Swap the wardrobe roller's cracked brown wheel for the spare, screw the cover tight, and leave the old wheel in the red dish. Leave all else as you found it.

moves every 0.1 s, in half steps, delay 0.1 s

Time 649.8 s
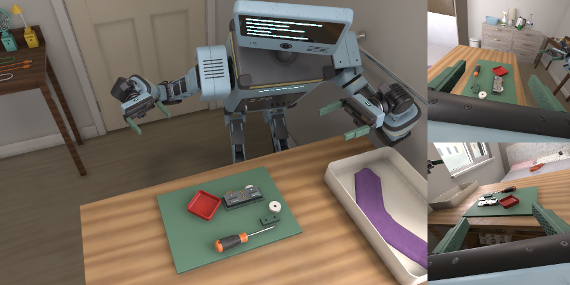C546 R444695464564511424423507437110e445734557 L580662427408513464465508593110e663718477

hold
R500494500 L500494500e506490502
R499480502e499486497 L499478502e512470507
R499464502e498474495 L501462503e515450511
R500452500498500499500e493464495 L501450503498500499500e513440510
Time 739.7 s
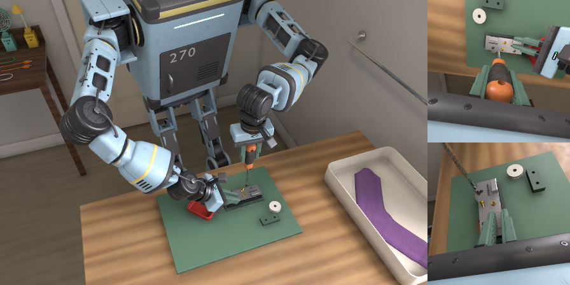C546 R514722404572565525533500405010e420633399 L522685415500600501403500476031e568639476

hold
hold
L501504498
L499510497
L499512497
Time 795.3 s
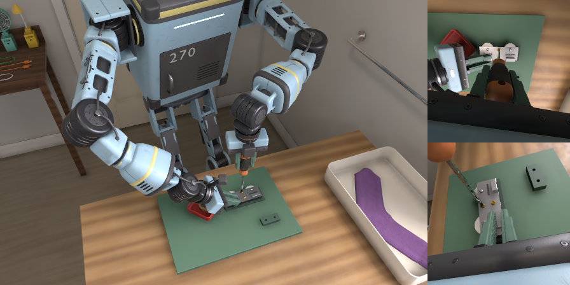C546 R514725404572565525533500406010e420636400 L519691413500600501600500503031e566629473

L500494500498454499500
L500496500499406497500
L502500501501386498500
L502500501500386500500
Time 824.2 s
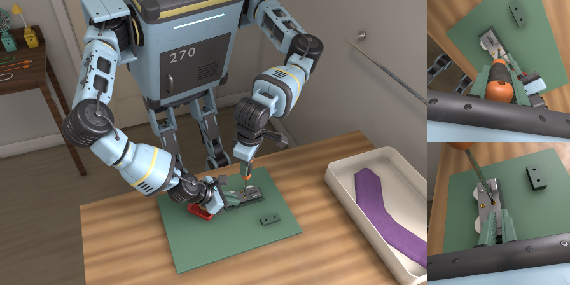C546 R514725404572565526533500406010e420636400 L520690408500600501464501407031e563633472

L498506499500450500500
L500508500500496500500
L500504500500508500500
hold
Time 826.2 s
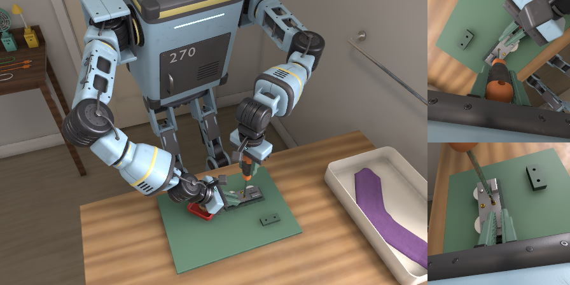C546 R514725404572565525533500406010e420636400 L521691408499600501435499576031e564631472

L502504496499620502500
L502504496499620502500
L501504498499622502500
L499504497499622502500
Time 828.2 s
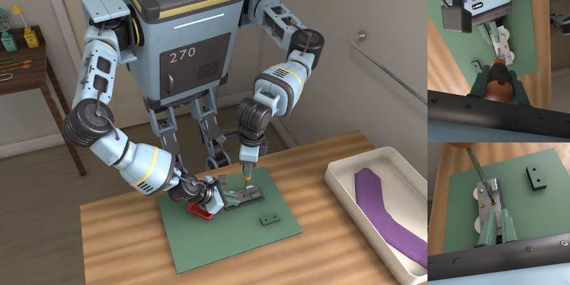C546 R514725404572565525533500406010e420636400 L521690408500600501497499600031e564629471

L500502504500386500500
L498502504500386500500
L499500502501386498500
L499498502499384497500
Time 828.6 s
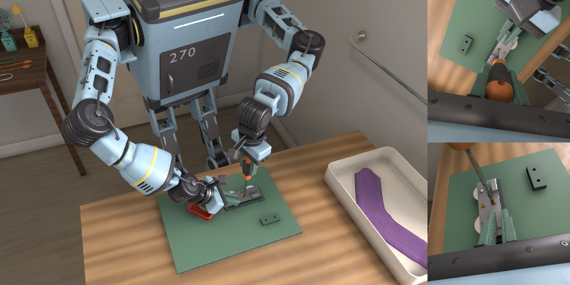C546 R514725404572565525533500406010e420636400 L521690408500600501430499572031e564630472

L497500501499386497500
L497500501501386498500
L497500501501384498500
L498500499501386498500
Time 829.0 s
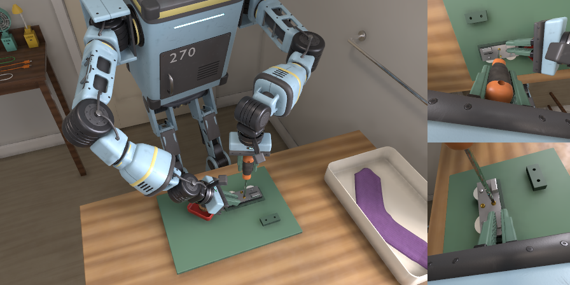C546 R514725404572565525533500406010e420636400 L520690409500600501401500483031e564632472

L498500499501386498500
L496500498501384498500
L496500498499382497500
L498500499499382497500
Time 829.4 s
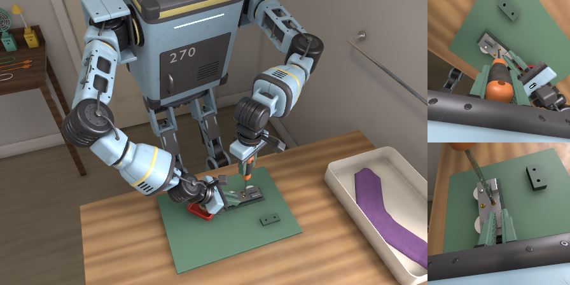C546 R514725404572565525533500406010e420636400 L520690408500600501449501414031e563633472

L499500497501380498500
L499502497500406500500
L498506499500464500500
L500506500500502500500
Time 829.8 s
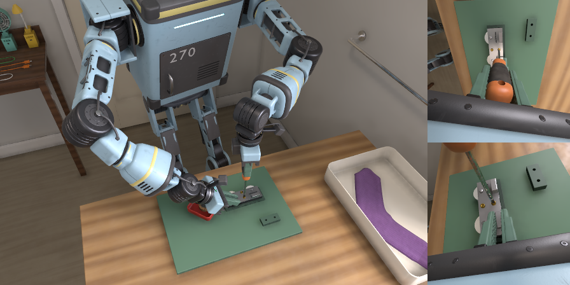C546 R514725404572565525533500406010e420636400 L520691408500600500509500400031e563635472

L500504500500508500500
hold
hold
L502504501500550500500
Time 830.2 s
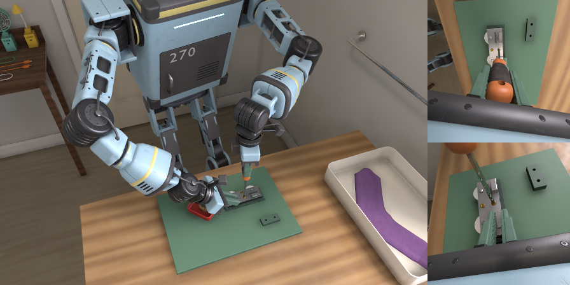C546 R514725404572565525533500406010e420636400 L520691408500600500505500400031e563635472

L501504503499598502500
L503504503501618503500
L503504503499620502500
L504504502499620502500
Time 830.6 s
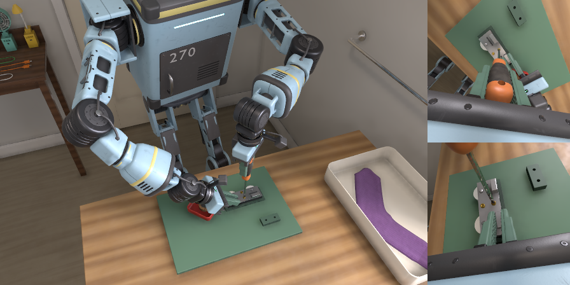C546 R514725404572565525533500406010e420636400 L520691409500600500433500426031e564633472

L504504502500620500500
L504504500500620500500
L504504500502620501500
L505504498501620503500
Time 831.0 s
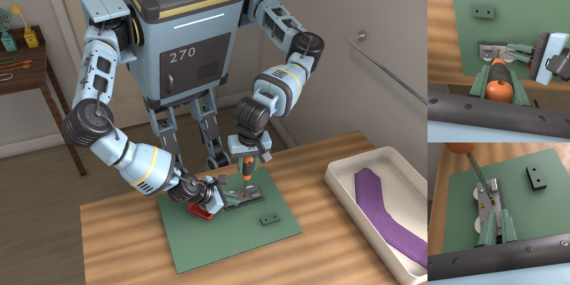C546 R514725404572565525533500406010e420636400 L520691409500600501400500505031e564632472

L504504500499620502500
L503504499499620502500
L503504497500622500500
L502504496500622500500
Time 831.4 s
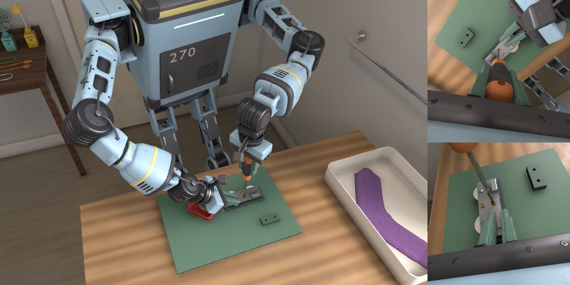C546 R514725404572565525533500406010e420636400 L521691408500600501432499573031e564631472

L502504496499620502500
L502504496499620502500
L502504496499620502500
L499504497499620502500
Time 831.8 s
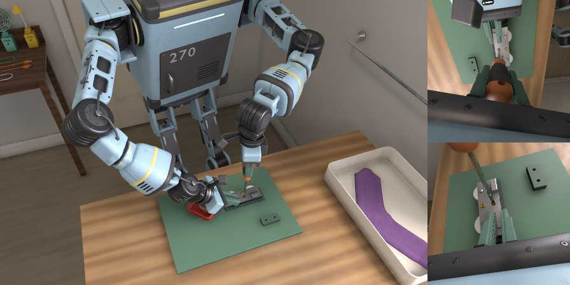C546 R514725404572565525533500406010e420636400 L521691408500600501513499599031e564630471

L499504497499620502500
L499504497499620502500
L499504497499620502500
L498502499499620502500
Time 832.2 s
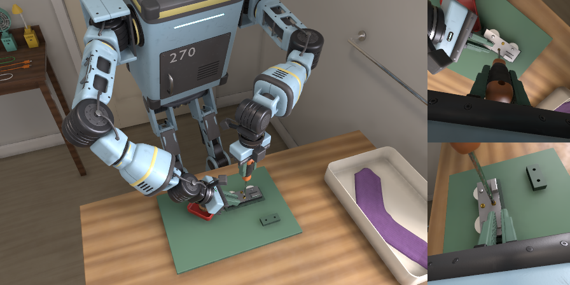C546 R514725404572565525533500406010e420636400 L521691407500600501585500553031e563629471

L498502499499612502500
L498498499500572500500
L498494499500518500500
L500494500498454499500
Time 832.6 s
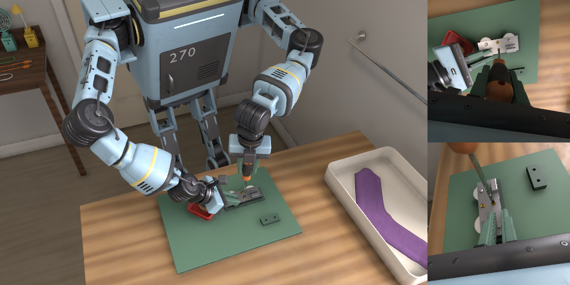C546 R514725404572565525533500406010e420636400 L520691407500600501600500492031e563628471

L504498500499406497500
L504500500501386498500
L502500501500384500500
L502500501500386500500
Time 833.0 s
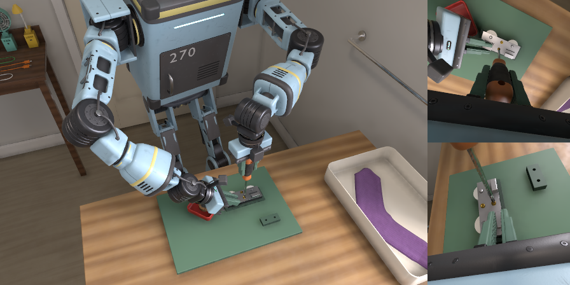C546 R514725404572565525533500406010e420636400 L521690407500600501583500556031e563628471

L501500503501386498500
L501500503501386498500
L501500503499386497500
L503500503499384497500
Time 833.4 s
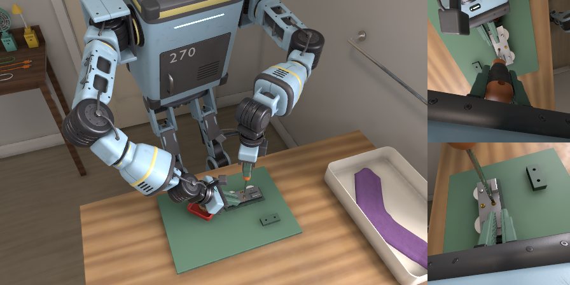C546 R514725404572565525533500406010e420636400 L521690408500600501513499599031e563629471

L501502503501384498500
L498502504500386500500
L498500504501386498500
L499498502501386498500
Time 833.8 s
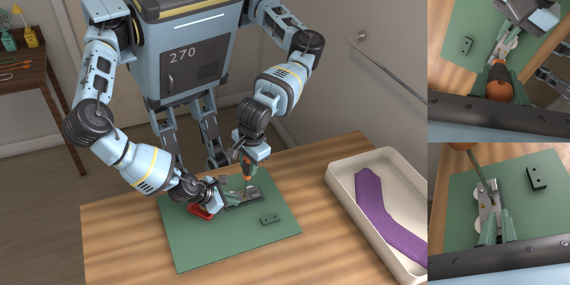C546 R514725404572565525533500406010e420636400 L521690408500600500433499575031e564630472

L497500501499386497500
L497500501499386497500
L497500501501386498500
L498500499501384498500
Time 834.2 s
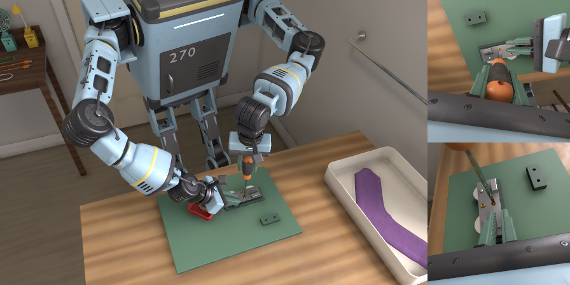C546 R514725404572565525533500406010e420636400 L521690409500600501401500488031e564631472

L498502499501384498500
L498500499499384497500
L498500499499384497500
L496500498501382498500
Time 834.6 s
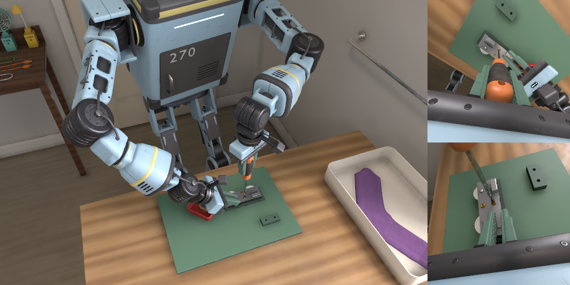C546 R514725404572565525533500406010e420636400 L520690408500600500445500417031e563633472

L497500497501380498500
L499502497501396498500
L500504500500452500500
L500508500500498500500
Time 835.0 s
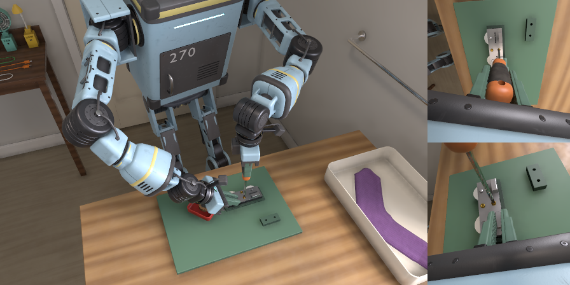C546 R514725404572565525533500406010e420636400 L520691408500600501508501400031e562634472

L500506500500508500500
L500506500500504500500
hold
hold
L501504503500550500500
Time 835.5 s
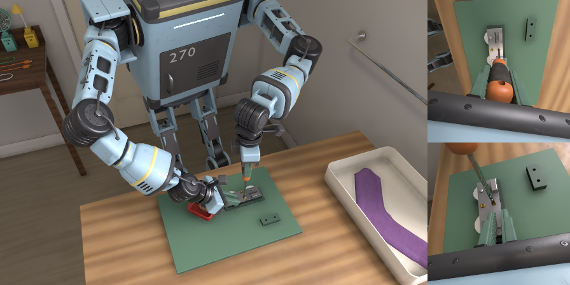C546 R514725404572565525533500406010e420636400 L520691408500600501505501400031e562634472

L501504503499598502500
L503504503501618503500
L504504502501620503500
L504504502499620502500
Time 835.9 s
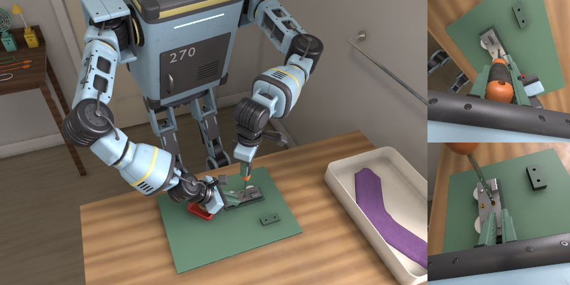C546 R514725404572565525533500406010e420636400 L520691408500600500441500419031e563633472

L504504502500620500500
L502504501500620500500
L504504500500620500500
L504504500499620502500
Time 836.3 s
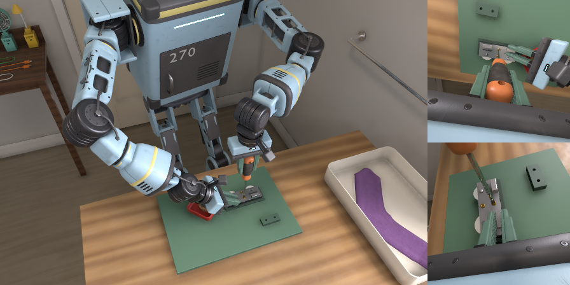C546 R514725404572565525533500406010e420636400 L520691409500600500401500483031e564632472

L505504498501622503500
L503504497500620500500
L503504497500620500500
L503504497499620502500
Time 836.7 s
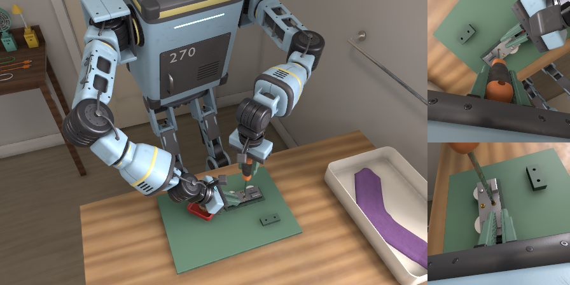C546 R514725404572565525533500406010e420636400 L521691408500600501424499565031e564630472

L503504497499620502500
L502504496499620502500
L500504496500620500500
L499504497500620500500
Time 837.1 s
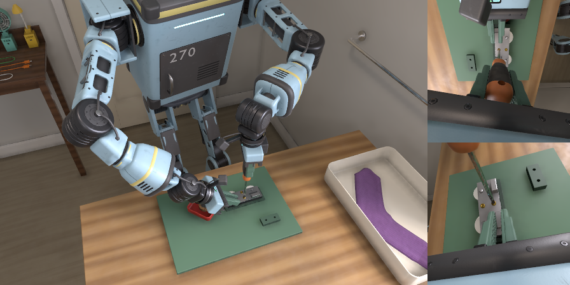C546 R514725404572565525533500406010e420636400 L521691408499600501513499599031e563629471

L499504497499620502500
L499504497499622502500
L498504499499622502500
L498502499499620502500
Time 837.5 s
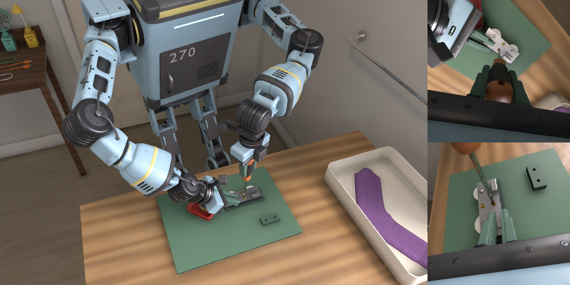C546 R514725404572565525533500406010e420636400 L521691407500600501578500562031e563629471

L498502499499612502500
L498498499500572500500
L498494499500520500500
L501494498500456500500
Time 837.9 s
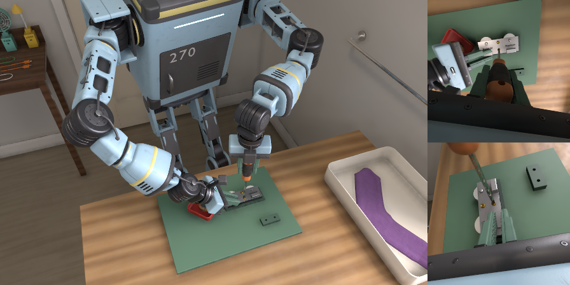C546 R514725404572565525533500406010e420636400 L520691407500600501600500494031e563628471

L503498499501406498500
L504500502499386497500
L502500501499384497500
L504500502500384500500
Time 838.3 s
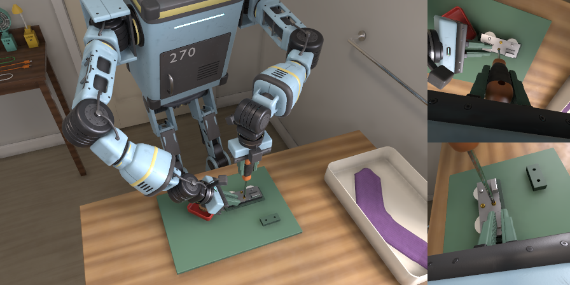C546 R514725404572565526533500406010e420636400 L521690407500600501588499547031e563628471

L502500501500386500500
L501500503501386498500
L501500503501386498500
L501500503499386497500
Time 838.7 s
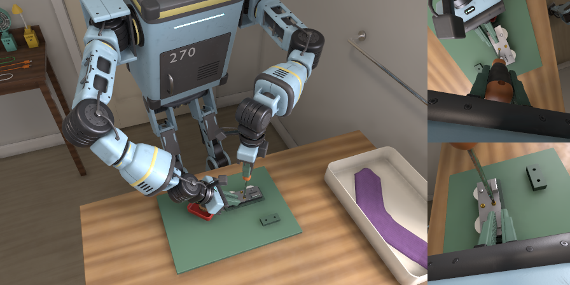C546 R514725404572565525533500406010e420636400 L521690408500600501512499599031e564629471

L501500503499384497500
L498502504501386498500
L498502504501386498500
L499500502501386498500
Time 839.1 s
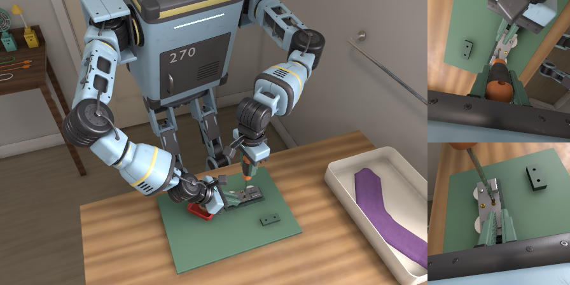C546 R514725404572565525533500406010e420636400 L521690408500600501441500581031e564630472

L499498502498384499500
L497500501499386497500
L497500501501386498500
L496500500501386498500
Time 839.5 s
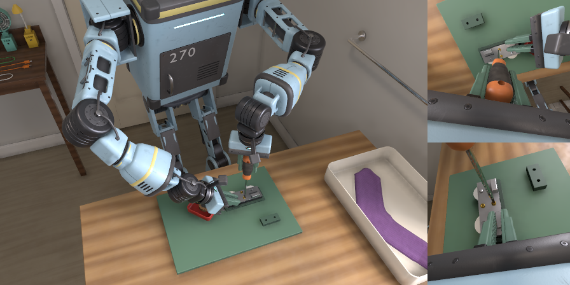C546 R514725404572565525533500406010e420636400 L521691409500600500400500509031e564631472

L498500499501384498500
L498500499501386498500
L498500499499384497500
L496500498499380497500
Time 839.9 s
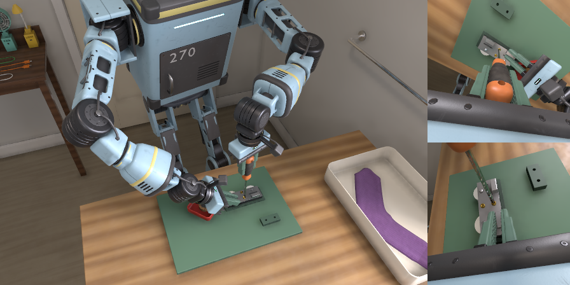C546 R514725404572565525533500406010e420636400 L520691408500600501428501431031e563632472

L497500497501378498500
L499502497500396500500
L500506500500450500500
L500508500500498500500
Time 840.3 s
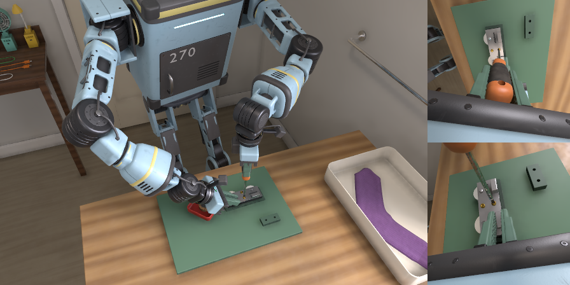C546 R514725404572565525533500406010e420636400 L520691408500600500508500400031e563634472

L500506500
hold
hold
L502504501500550500500
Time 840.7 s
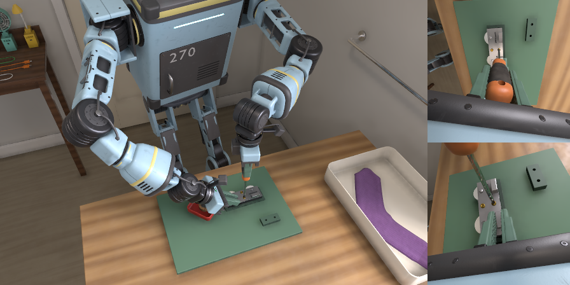C546 R514725404572565525533500406010e420636400 L520691408500600500505500400031e563634472

L501504503499598502500
L503504503499616502500
L504504502499618502500
L504504502502618501500
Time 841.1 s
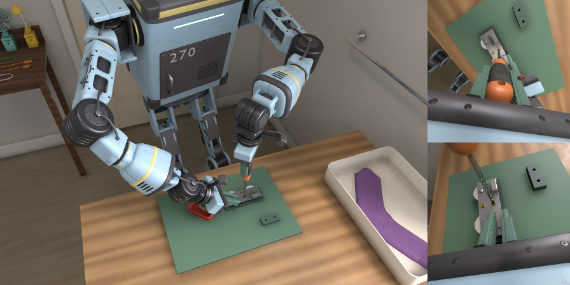C546 R514725404572565525533500406010e420636400 L520691408500600500451500413031e563633472

L504504502500618500500
L504504502500620500500
L504504500499620502500
L505504498501618503500
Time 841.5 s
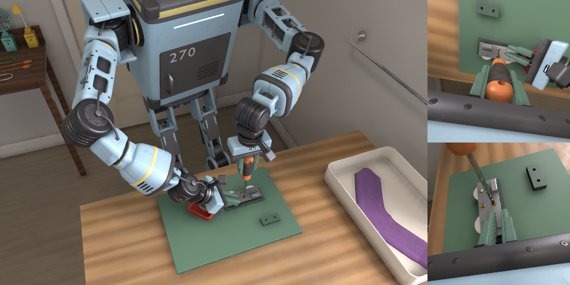C546 R514725404572565525533500406010e420636400 L520691409500600500400500492031e564631472

L503504497500618500500
L503504499500618500500
L503504497499618502500
L503504497499618502500
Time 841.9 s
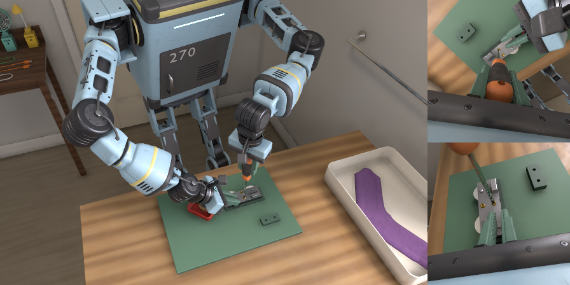C546 R514725404572565525533500406010e420636400 L521691408500600501429500571031e564630472

L502504496499618502500
L502504496499620502500
L502504496499620502500
L499504497499618502500
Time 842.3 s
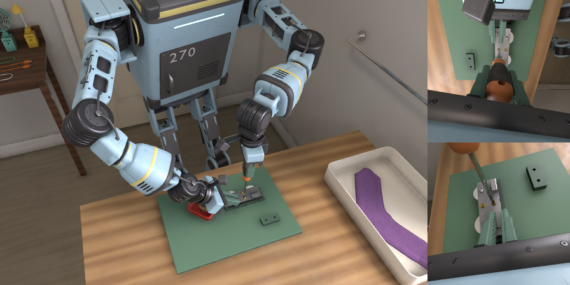C546 R514725404572565525533500406010e420636400 L521691408500600501497499600031e564629471

L499504497499618502500
L499504497499620502500
L499504497499620502500
L496504498499620502500
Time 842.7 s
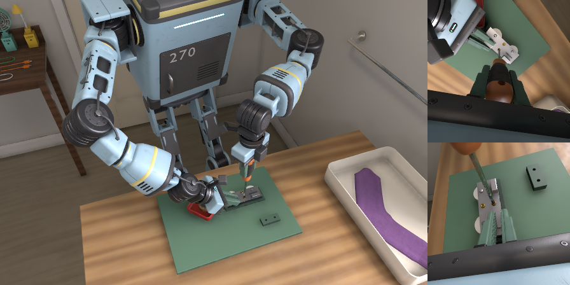C546 R514725404572565525533500406010e420636400 L521691407499600501581500559031e563629471

L496504498499620502500
L497504501499620502500
L497504501499612502500
L497504501499574502500
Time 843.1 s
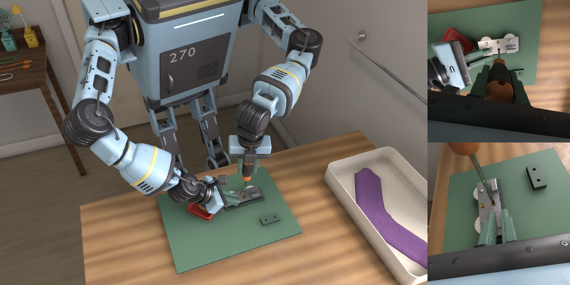C546 R514725404572565525533500406010e420636400 L520691407500600501599500488031e562628471

L500504500
L500504500
hold
hold
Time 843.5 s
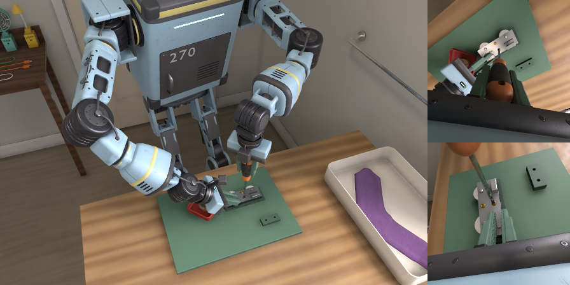C546 R514725404572565525533500405010e420636400 L520691407500600501591500458031e562628471

L500504500500492500500
L500502500500482500500
L500498500500486500500
L500494500500486500500
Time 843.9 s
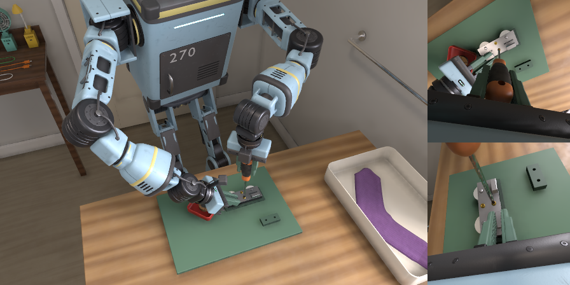C546 R514725404572565525533500406010e420636400 L520691407500600501594500465031e562628471

L503494499500454500500
L503498499500416500500
L503502499501396498500
L503500499501392498500
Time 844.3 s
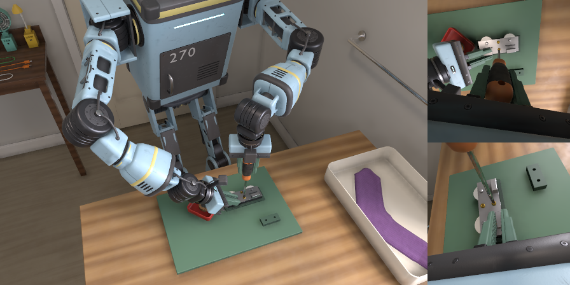C546 R514725404572565525533500406010e420636400 L520691407500600501600500508031e563628471

L502500501499392497500
L504500502499392497500
L501500503500390500500
L502500501500390500500
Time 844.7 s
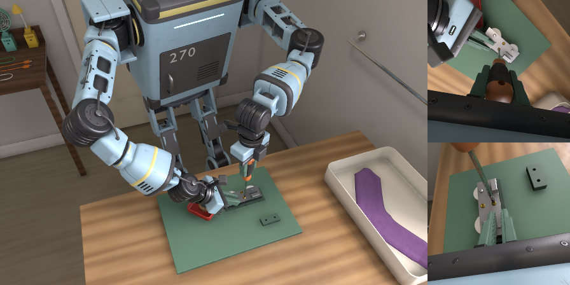C546 R514725404572565525533500406010e420636400 L521691407500600501554500584031e563628471

L501502503501392498500
L501500503501390498500
L501500503499390497500
L501500503499392497500
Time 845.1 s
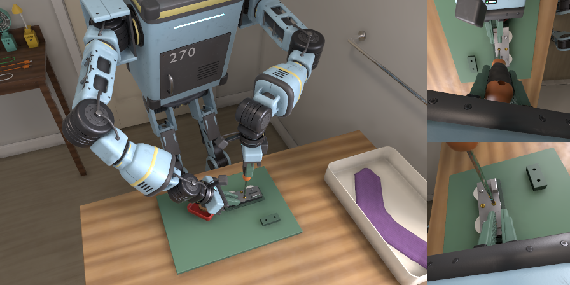C546 R514725404572565525533500406010e420636400 L521691408500600500476500597031e564629472

L498502504501392498500
L499502502500390500500
L499500502501392498500
L499500502501400498500
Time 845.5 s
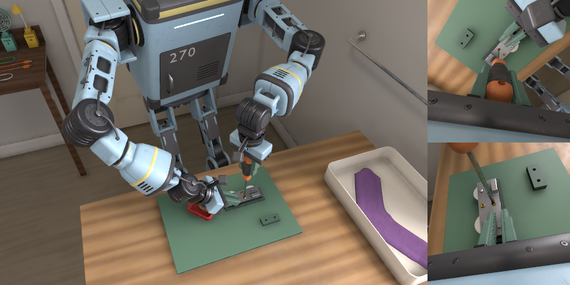C546 R514725404572565525533500406010e420636400 L521691408500600501413499550031e564630472

L497504501
L500508500500502500500
L503506499500556500500
L503504499500594500500
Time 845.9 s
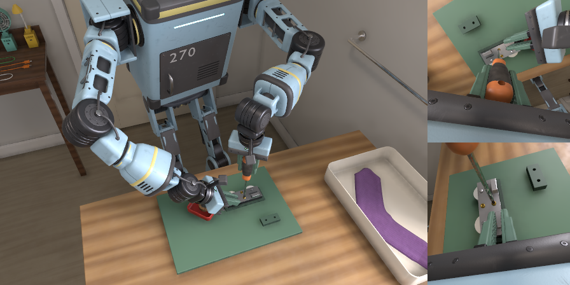C546 R514725404572565525533500406010e420636400 L521691409500600501410499544031e564631472

L503504497500612500500
L502504496500618500500
L502504496499620502500
L502504496499620502500
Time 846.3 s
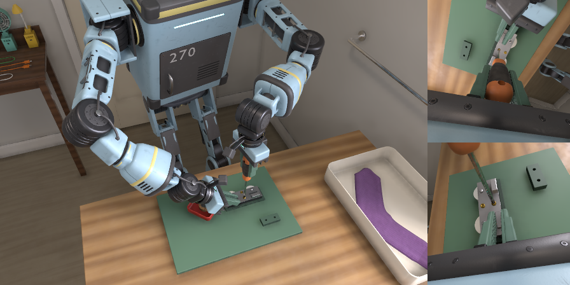C546 R514725404572565525533500406010e420636400 L521691408500600501460499592031e564630472

L502506496499620502500
L499506497499620502500
L499504497497620501500
L497504497498614499500
